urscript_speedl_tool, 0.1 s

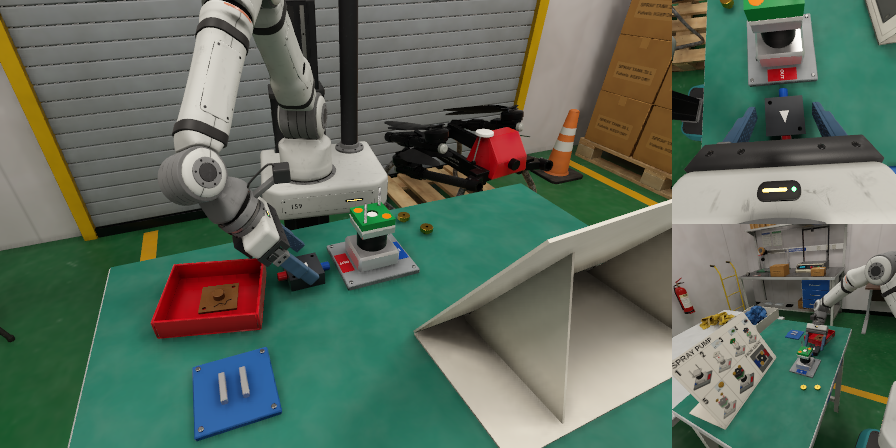R -66 407 508, 58 79 19, 32 0 -95, 80. Camera 445, -1 55 83, 100 3 0

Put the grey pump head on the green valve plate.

speedl(in_tool([-0.032, 0.001, 0.038, 0.00, 0.00, 0.00]), a=5)
rq_move(70)
